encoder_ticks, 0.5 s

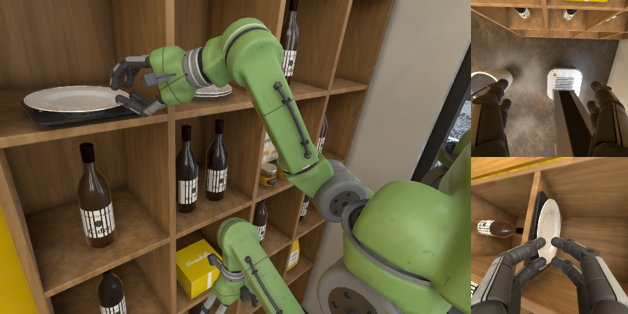R joints -58 65 44 38 2 -100 47, 547 335 1596, 82 44 -36, 32 17 93, 8, tips 19 -13 146, 18 11 146, -18 10 146, -18 -13 146. L joints 0 -58 89 85 113 157 -157, 345 199 1065, 0 0 -100, 0 -100 0, 126, tips 18 74 147, 18 -74 147, -18 -74 147, -18 74 147. Torso joints 845. Camera 32 519 1731, 66 -61 -45, -64 -76 9
1383,2790,2552,2482,2074,915,2577,8,19,-13,146,18,11,146,-18,10,146,-18,-13,146,2046,1383,3062,3018,3329,3829,259,126,18,74,147,18,-74,147,-18,-74,147,-18,74,147,845

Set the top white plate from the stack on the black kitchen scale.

1337,2600,2643,2667,1961,989,2528,21,19,-18,146,18,18,146,-18,18,146,-18,-18,147,2047,1386,3062,3015,3330,3828,259,126,18,74,147,18,-74,147,-18,-74,147,-18,74,147,845
